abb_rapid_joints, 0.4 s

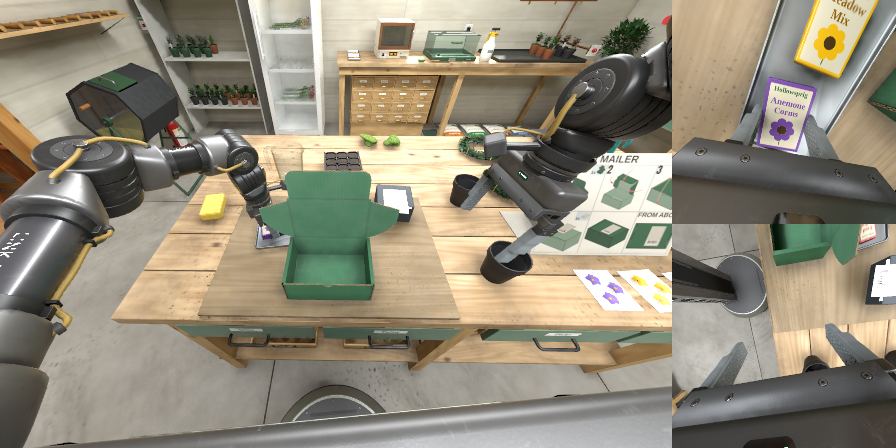R joints 145 54 -118 134 -67 37 84, 370 -286 287, 0 21 -98, 100 0 0, 110. L joints 92 17 -109 68 -67 12 67, 631 159 33, 3 -13 -99, -97 -23 0, 56. Torso joints 745. Base. Camera 129 -6 580, 67 -5 -74, -7 -100 0
T_ROB_R: MoveAbsJ [144.9,53.5,-118.2,134.5,-67.3,36.5,83.6], vmax, fine, tool0;
T_ROB_R: g_MoveTo 110.0;
T_ROB_L: MoveAbsJ [92.2,16.7,-108.5,68.3,-66.6,11.6,67.2], vmax, fine, tool0;
T_ROB_L: g_MoveTo 56.1;
Set_torso [744.8];
Set_base [0.0,0.0,0.0];

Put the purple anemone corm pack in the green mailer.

T_ROB_R: MoveAbsJ [144.9,53.6,-118.1,134.7,-67.2,36.4,83.8], vmax, fine, tool0;
T_ROB_L: MoveAbsJ [95.6,17.8,-109.1,70.6,-67.7,13.7,68.3], vmax, fine, tool0;
T_ROB_L: g_MoveTo 48.0;
Set_base [0.2,0.0,0.0];
